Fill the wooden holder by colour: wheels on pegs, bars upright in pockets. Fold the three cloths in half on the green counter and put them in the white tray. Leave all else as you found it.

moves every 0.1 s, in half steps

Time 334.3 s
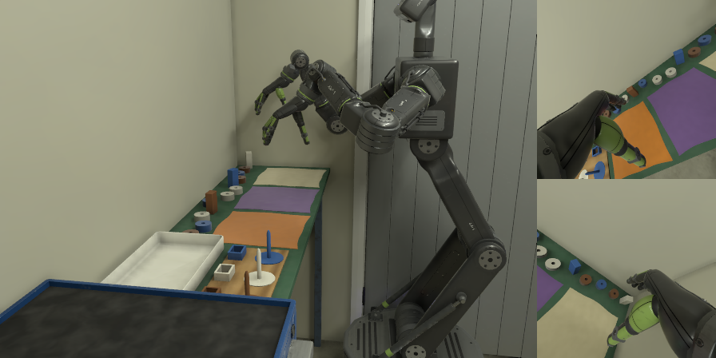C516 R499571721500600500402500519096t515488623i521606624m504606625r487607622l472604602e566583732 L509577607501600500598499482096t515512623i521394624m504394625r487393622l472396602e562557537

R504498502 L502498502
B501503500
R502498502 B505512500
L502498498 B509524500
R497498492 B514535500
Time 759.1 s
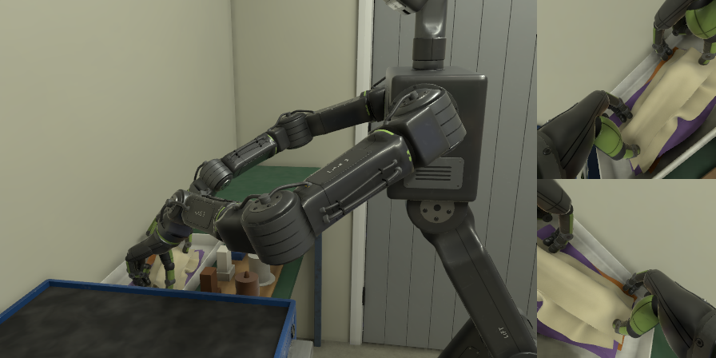C516 R432627534490599501401490501057t515511624i524584625m507583625r490540566l479539560e515565587 L431630488497600501593504463046t512495624i523434625m506434625r490460565l479461558e500568416

Rt500500501
hold
Li498492500m498492500
Li498487501m498489501
Li498487501m498488501
Li499487500m499488500
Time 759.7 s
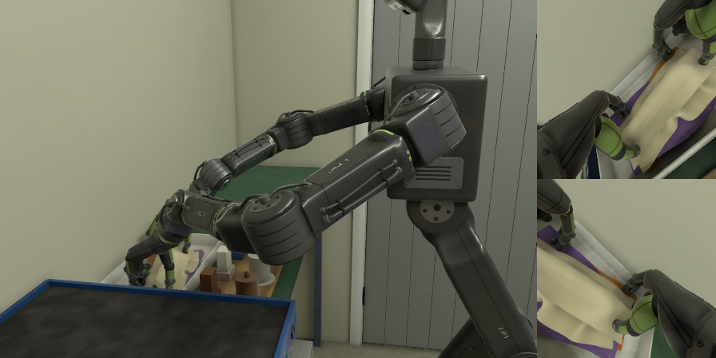C516 R431627534490599501401490501058t515510625i524584625m507583625r490540566l479539560e515564587 L431630488496600501593504463058t512495624i521421626m504423625r490460565l479461558e500568416

Lm500490500
Rt500500499 Lm500493500
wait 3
Rt499500500
hold
hold
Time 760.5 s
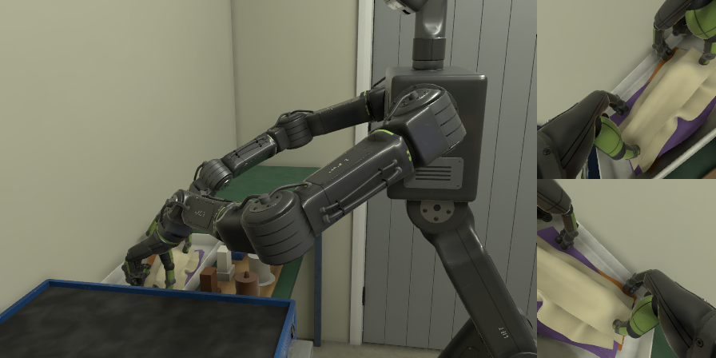C516 R431627534490599501401490501058t515510624i524584625m507583625r490540566l479539560e515565587 L431630488496600501593504463066t512495624i521415625m504415625r490460565l479461558e500568416

Rt500500501 L500504502497500492500
L498506502493500483500
L500504502495500486500
hold
hold
hold
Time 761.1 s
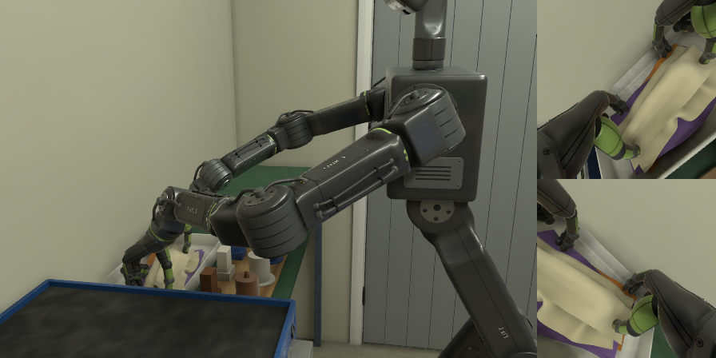C516 R431627534490599501401490501058t515510625i524584625m507583625r490540566l479539560e515564587 L431631488505600498593495463066t512495624i521414625m504415625r490460565l479461558e498567419

Li500495501m500484500
Li500498501
Li500498501m500484500
Li500498501m500490500
Li500497500
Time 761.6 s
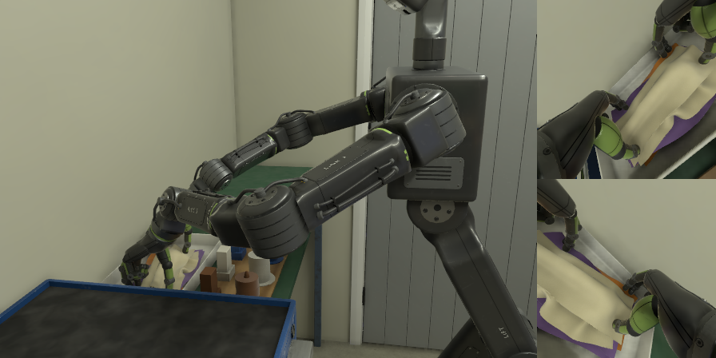C516 R431627534490599501401490501058t515511625i524584625m507583625r490540566l479539560e515564587 L431631488504600499593495463076t512495624i521409627m504399625r490460565l479461558e498567419

Li500496500
Li500495500
Rt499499499
Li500495499
Li500492498
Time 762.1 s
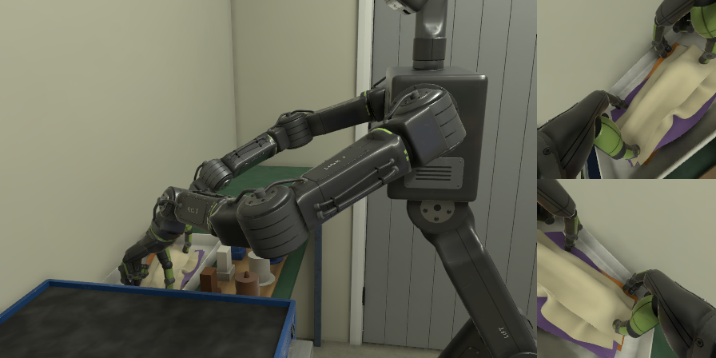C516 R431627534490599501401490501058t515510624i524584625m507583625r490540566l479539560e515565587 L431631488504600499593495463079t512495624i521405627m504397625r490460565l479461558e498567419

hold
Li500496499
Li500497499
R504494502t500500501 L502498500
R504488502 L502492500i500499500
R502480502 L502480502
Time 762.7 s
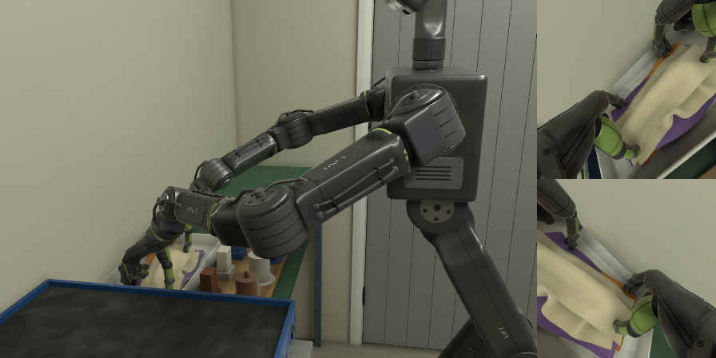C516 R432627534490599501401490501058t515510624i524584625m507583625r490540566l479539560e515564587 L431630487505600498593495463083t512495624i521398625m504397625r490460565l479461558e498567419

R502472502 L502468502i500500501
R504462500 L504460500i500498500
R506454500 L504454498
R508452503 L504450498e492474495
R508452503 L504448498
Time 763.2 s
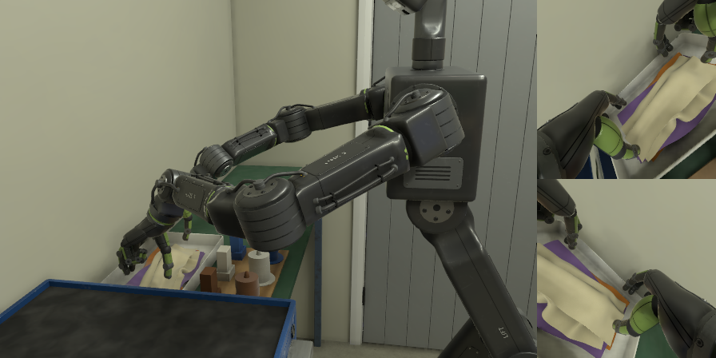C516 R432617535489599501401489501058t515510625i524584625m507583625r490540566l479539560e515560590 L431621487505600498593495463084t512495624i521397625m504396625r490460565l479461558e497563417

R508452503 L504448498
R508452503e497472508 L504448498
R508456503 L504454498
R510462505 L504458498
R508468505 L504468500
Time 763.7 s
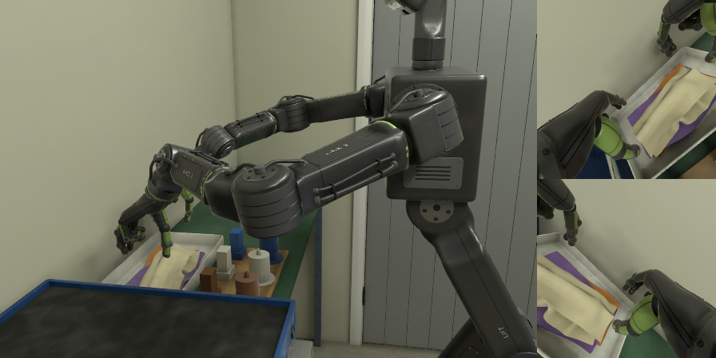C516 R434606535489599501401489501058t515510625i524584625m507583625r490540566l479539560e514554593 L431608486505600499593495464084t512495624i521397625m504396625r490460565l479461558e496557415

R506476502 L504474500498502500500
R504484500 L504482500
hold
hold
hold
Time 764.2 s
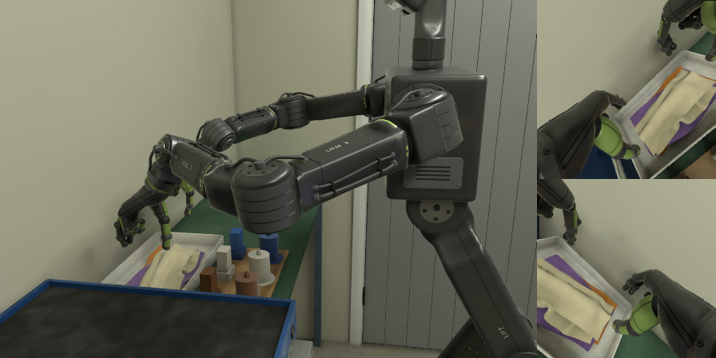C516 R434603535489599500401489501058t515510625i524584625m507583625r490540566l479539560e514552593 L431605486505600498593494463084t512495624i521397625m504396625r490460565l479461558e496556415

R508488505500500502500t500488500i500512500m500513500 L504490498502498502500t503517499i503498499m502497500r500500501l500500501
R513478509t501478498i500519500m500523500 L506482496502498504500
R521466516500502504500 L510474495501500508500
R526460520500504506500 L515466491503500510500
R536454529501504508500i500505499 L519458485505498512500
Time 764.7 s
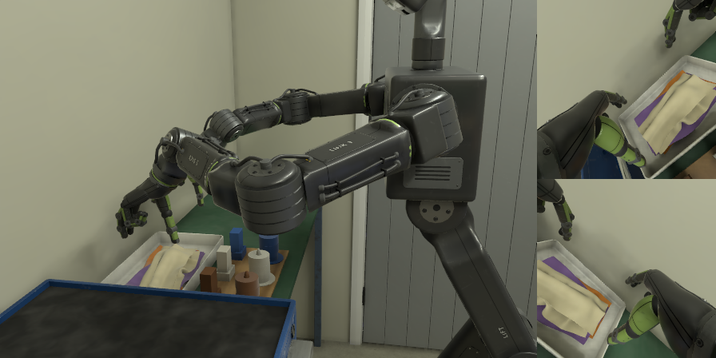C516 R438595539485599501401485503096t515489623i524603625m507606625r490540566l479539560e517550598 L433599485499600500593501464096t515512623i524395624m506394625r490460566l478461559e498555411

R543452536501502510500e526476546 L522454482505498512500
R549456542501502510500 L526456480505498512500
R551460546499504508500 L528458478505498512500
R553464546499504508500 L528460474505498514500
R552468548501504508500 L530462472505498514500
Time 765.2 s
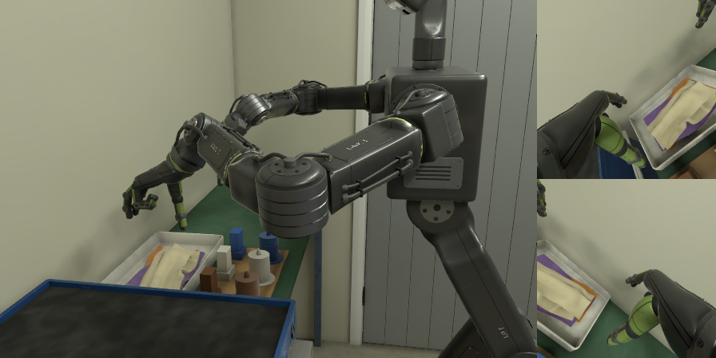C516 R451585550477597502403476505096t515488623i524604625m507606625r490540566l479539560e526546612 L439588479486599505593515466096t515512623i524395624m506394625r490460566l478461559e505552401

R552470548501504508500 L532464472505498512500e531484462
R552472548501504508500 L532468472503498512500
R554476548499504508500 L534468471503498514500
R554478550499504508500e561490545 L537470469505500514500
R554480550501502508500e563488541 L537472469505500512500
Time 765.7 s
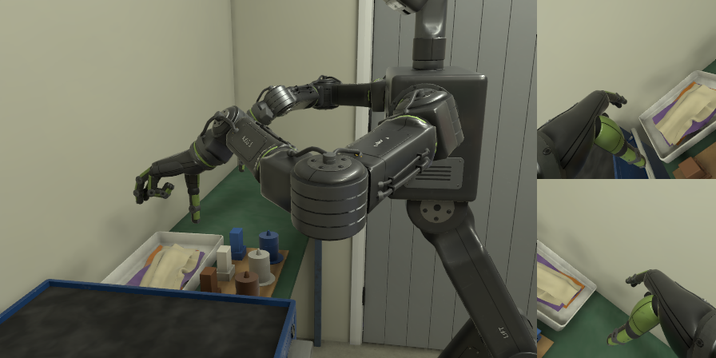C516 R464578563469595503405469509096t515488623i524604625m507606625r490540566l479539560e541544625 L448580471474596509590528468096t515512623i524395624m506394625r490460566l478461559e515548390

R554480550501502508500 L535474469505498512500
R549484544501504508500 L530478472505498510500
R541486537500504506500 L526482476503498510500
R530490528500502504500 L522486482501498508500
R521494520 L515490487502500504500
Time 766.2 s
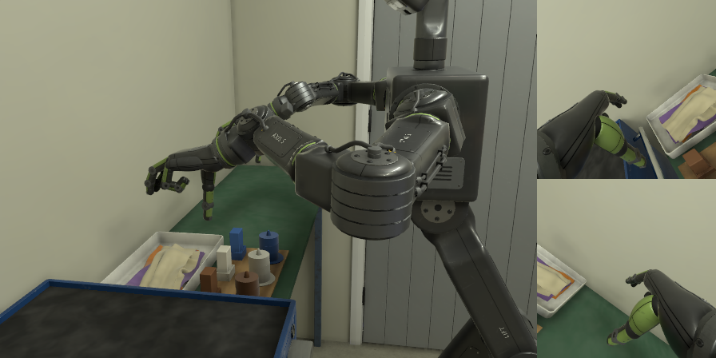C516 R475575573463593504408463511096t515488623i524604625m507606625r490540566l479539560e556543633 L454575464465593511588537470096t515512623i524395624m506394625r490460566l478461559e526545382

R511496511 L509494493502500502500
R506498502500500500500
hold
hold
R502498500
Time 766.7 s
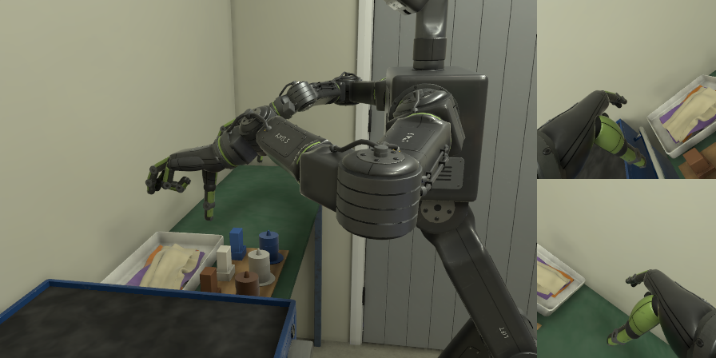C516 R475575574463593504408463511096t515488623i524604625m507606625r490540566l479539560e559543634 L454575464464593512588538471096t515512623i524395624m506394625r490460566l478461559e528545381

hold
hold
hold
hold
hold
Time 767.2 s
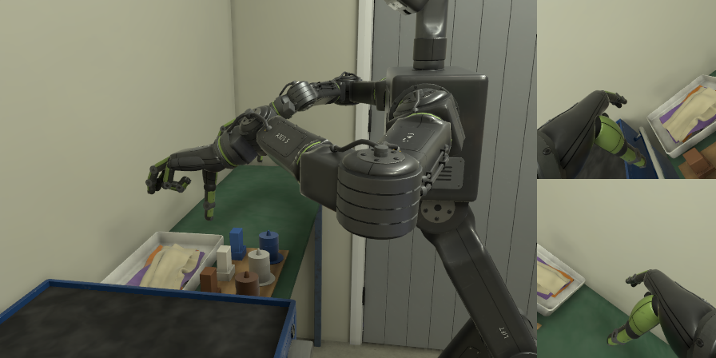C516 R475575574463593504408463511096t515488623i524604625m507606625r490540566l479539560e559543634 L455575464464593512588538471096t515512623i524395624m506394625r490460566l478461559e528545381

hold
hold
hold
hold
hold
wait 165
done
